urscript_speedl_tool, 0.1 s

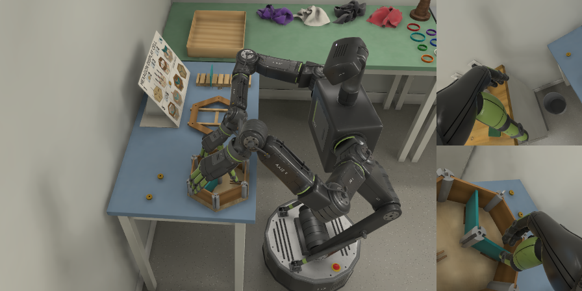R -62 1254 1053, -6 100 7, -92 -3 -39, 16, tips 15 31 124, 24 62 125, 6 62 125, -10 39 64, -22 40 57. L -37 921 685, 1 100 0, 100 -1 9, 96, tips 15 12 123, 21 -106 124, 4 -106 125, -13 -107 122, -28 -104 102. Base. Camera 2207, -2 75 67, 100 3 0

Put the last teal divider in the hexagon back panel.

speedl(in_tool([-0.183, -0.067, -0.039, 0.02, 0.07, 0.07]), a=5) # right
rq_move(213) # right
set_thumb([0.000, 0.000, 0.000]) # right
set_index([0.000, 0.000, 0.000]) # right
set_middle([0.000, 0.000, 0.000]) # right
set_ring([0.000, 0.000, 0.000]) # right
set_little([0.000, 0.000, 0.000]) # right
speedl(in_tool([0.000, 0.000, 0.000, 0.00, 0.00, 0.00]), a=5) # left
rq_move(0) # left
set_thumb([0.000, 0.000, 0.000]) # left
set_index([0.000, 0.000, 0.000]) # left
set_middle([0.000, 0.000, 0.000]) # left
set_ring([0.000, 0.000, 0.000]) # left
set_little([0.000, 0.000, 0.000]) # left
set_base([0.000, 0.000, 0.00])
